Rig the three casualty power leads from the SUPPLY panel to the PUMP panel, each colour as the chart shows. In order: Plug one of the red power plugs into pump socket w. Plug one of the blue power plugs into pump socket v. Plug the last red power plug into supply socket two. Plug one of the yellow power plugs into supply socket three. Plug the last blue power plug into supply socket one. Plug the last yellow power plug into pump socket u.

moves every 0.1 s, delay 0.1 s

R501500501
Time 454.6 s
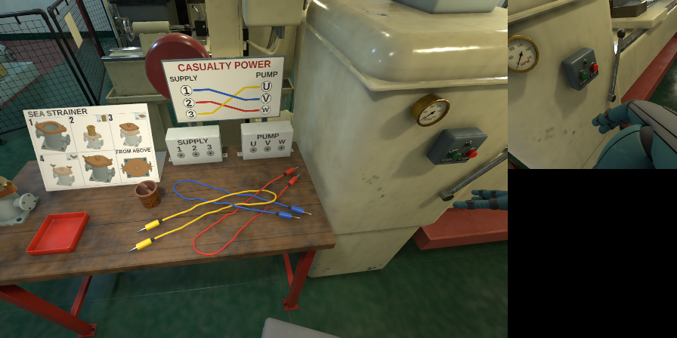C544 R606586327447560560584528547081t513490603i518589604m503590605e541545248

R501497501
R501490501e500491500
R500481500e500482500
R500473500e499474500
R500469500e500472500
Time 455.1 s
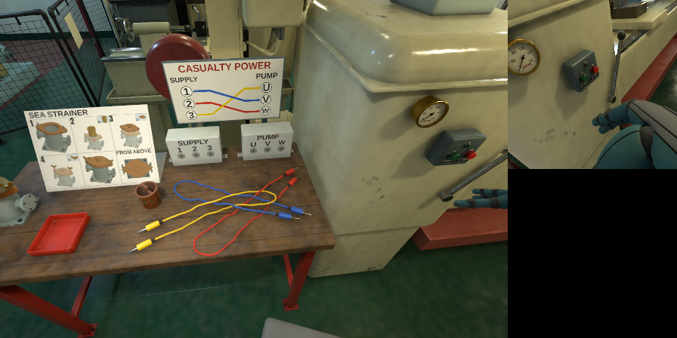C544 R606586327447560560584528547081t513490603i518589604m503590605e541543248

R501469501e500472500
R501473501e500472500
R501482501e501476500
hold
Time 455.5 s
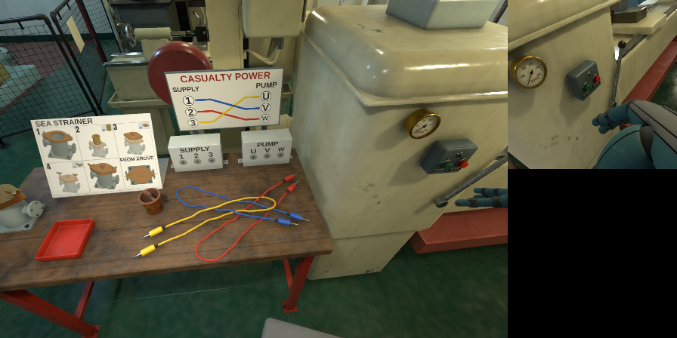C544 R606585327447560560584528547081t513490603i518589604m503590605e541544248

hold
hold
hold
B501501501
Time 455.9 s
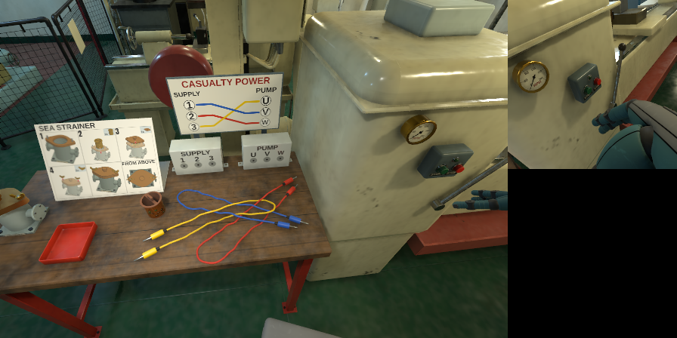C544 R607587327447560560584528547081t513490603i518589604m503590605e541545248

B505505505
B512513513
R499500503 B520523522
B527531530
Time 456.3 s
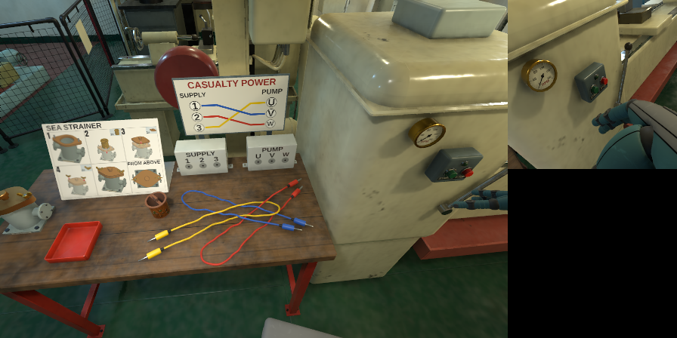C544 R606587327447559560584528547081t513490603i518589604m503590605e541545249

B533538537
B538544542
B541548545
B542550547
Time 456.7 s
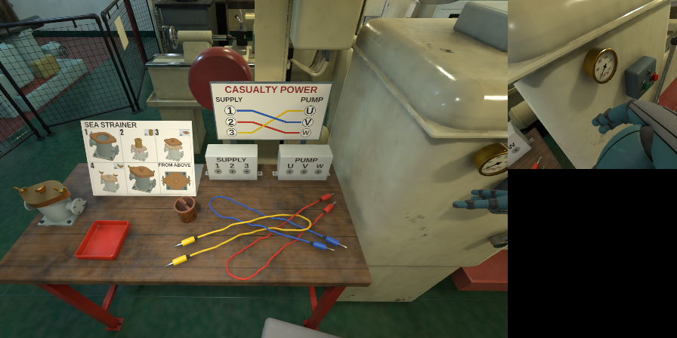C544 R606587327447560560584528547081t513490603i518589604m503590605e541545248

B542549547
B540547546
B537544542
B533538536
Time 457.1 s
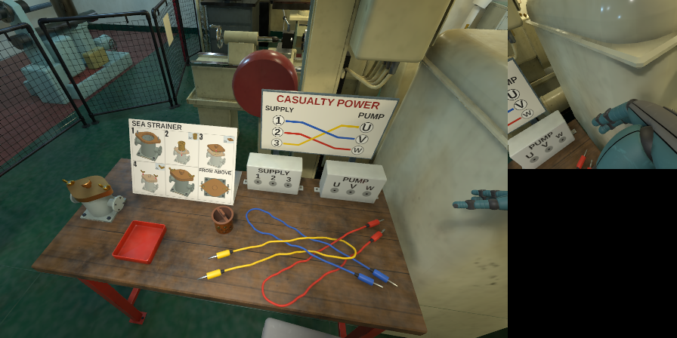C544 R606587327447560560584528547081t513490603i518589604m503590605e541545248

B527531530
B520522522
B512513513
hold
